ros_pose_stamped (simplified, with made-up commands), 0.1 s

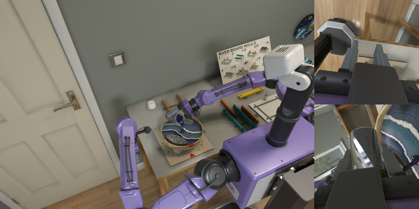R 486 212 983, 13 88 -45, -19 -43 -88, 58. L 331 470 1005, 0 0 -100, 100 -2 0, 35. Base. Camera -248 507 1842, 70 -21 -69, -37 -92 -10
right_pose: {position: {x: 0.4860, y: 0.2116, z: 0.9833}, orientation: {x: -0.845, y: 0.116, z: -0.003, w: 0.523}}
right_gripper: {position: 0.0579}
left_pose: {position: {x: 0.3306, y: 0.4705, z: 1.0055}, orientation: {x: 0.715, y: 0.699, z: 0.001, w: 0.001}}
left_gripper: {position: 0.0346}
base: {forward: 0.0000, left: 0.0000, turn_left: 0.000}

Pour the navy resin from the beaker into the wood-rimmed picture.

right_pose: {position: {x: 0.4834, y: 0.2122, z: 0.9837}, orientation: {x: -0.841, y: 0.054, z: -0.040, w: 0.537}}
right_gripper: {position: 0.0550}
left_pose: {position: {x: 0.3306, y: 0.4705, z: 1.0056}, orientation: {x: 0.715, y: 0.699, z: 0.001, w: -0.001}}
base: {forward: 0.0002, left: 0.0000, turn_left: 0.000}
